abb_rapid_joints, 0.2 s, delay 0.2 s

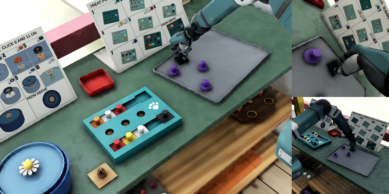R joints -1 57 80 4 -16, 748 16 853, 4 -17 -99, 97 24 0, 4, tips 15 34 125, 16 63 126, 6 43 69. Torso joints 663. Camera -222 764 1785, 63 -36 -68, -57 -82 -9
MoveAbsJ [-0.9,57.5,80.2,4.2,-16.1], vmax, fine, tool0;
g_MoveTo 4.1;
Set_thumb [15.5,33.9,124.8];
Set_index [15.8,62.7,125.6];
Set_middle [6.5,43.4,69.4];
Set_torso [663.2];

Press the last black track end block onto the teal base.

MoveAbsJ [-2.6,51.2,83.3,7.9,-10.0], vmax, fine, tool0;
g_MoveTo 0.0;
Set_thumb [15.4,39.4,123.5];
Set_index [16.4,58.0,124.0];
Set_middle [6.4,43.3,69.9];
